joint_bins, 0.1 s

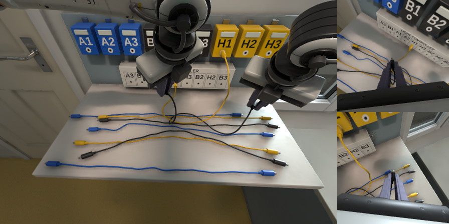R joints 116 48 -105 122 -101 88 -74, 479 -231 109, 44 -20 -87, -53 -85 -8, 12. L joints 118 14 -99 102 -91 89 -52, 485 39 144, 44 15 -88, 63 -75 19, 12. Torso joints 317. Base. Camera 150 5 406, 69 4 -73, 6 -100 0

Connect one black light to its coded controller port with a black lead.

126 127 129 122 127 121 113 0 126 124 131 117 125 122 110 0 128 128 128 128
